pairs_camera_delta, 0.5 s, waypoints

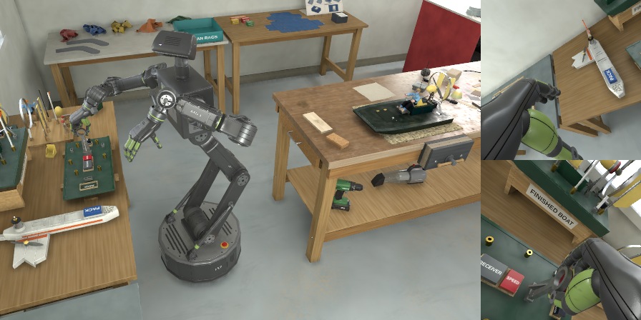R -766 -126 1854, -5 79 62, -95 15 -27, 15, tips 16 25 124, 15 66 125, 6 45 61, -10 43 56, -22 42 51. L -349 -34 1394, -1 78 62, 87 -31 40, 96, tips 15 12 123, 21 -106 124, 4 -106 125, -13 -107 122, -28 -104 102. Base. Camera 1231, 1 -78 -62

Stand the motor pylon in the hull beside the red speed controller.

R: position x=+1 y=+14 z=+12 rotation rx=+0.3 ry=+0.3 rz=-0.4 grip=-15 thumb thumb_x=+2 thumb_y=+25 thumb_z=-8 index index_x=+4 index_y=-23 index_z=-8 middle middle_x=+0 middle_y=-1 middle_z=+2 ring ring_x=+0 ring_y=+0 ring_z=+0 little little_x=+0 little_y=+0 little_z=+0 | L: position x=-1 y=+0 z=+0 | base forward=+0 left=+0 turn_left=+0.0
